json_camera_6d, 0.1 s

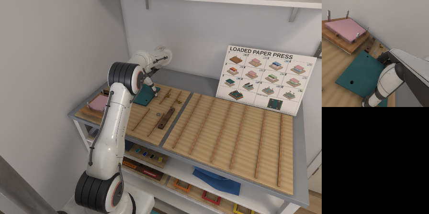R -109 -95 1206, 5 75 66, -89 -27 36, 136, tips 22 -19 172, 30 157 172, 6 157 172, -18 157 169, -40 150 144. Base. Camera 742, -5 -75 -66
{"arm": {"position": [-0.109, -0.095, 1.206], "rotation": [-0.448, 0.608, -0.655, -0.893, -0.267, 0.362], "gripper": 0.136, "thumb": [0.022, -0.019, 0.172], "index": [0.030, 0.157, 0.172], "middle": [0.006, 0.157, 0.172], "ring": [-0.018, 0.157, 0.169], "little": [-0.040, 0.150, 0.144]}, "base": [0.000, 0.000, 0.000]}

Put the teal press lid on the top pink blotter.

{"arm": {"position": [-0.110, -0.108, 1.195], "rotation": [-0.456, 0.605, -0.653, -0.889, -0.272, 0.369], "gripper": 0.136, "thumb": [0.021, -0.001, 0.176], "index": [0.030, 0.142, 0.177], "middle": [0.006, 0.151, 0.174], "ring": [-0.018, 0.152, 0.171], "little": [-0.040, 0.150, 0.144]}, "base": [0.000, 0.000, 0.000]}
